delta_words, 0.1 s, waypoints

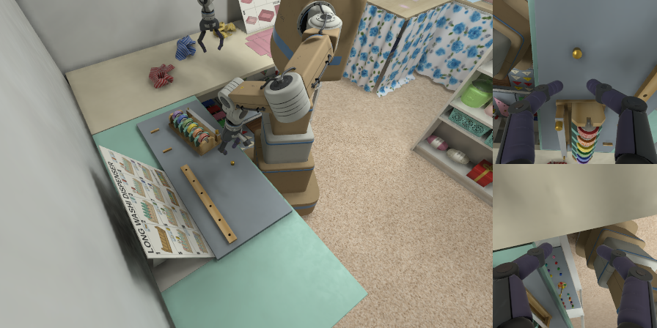R -171 685 1256, 1 100 0, 95 0 32, 57, tips 0 -37 146, 0 37 146. L -63 778 669, -14 98 11, -69 -1 -72, 30, tips 0 23 146, 0 -23 147. Base. Camera 1675, 0 80 61, 100 0 0

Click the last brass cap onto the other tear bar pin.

R right 0 tipaway 0 open 1t500500500i500500500 L right 9 down 22 near 16 tipaway 2 ccw 3 tipleft 1 open 1t500500500i500500500 B500500500
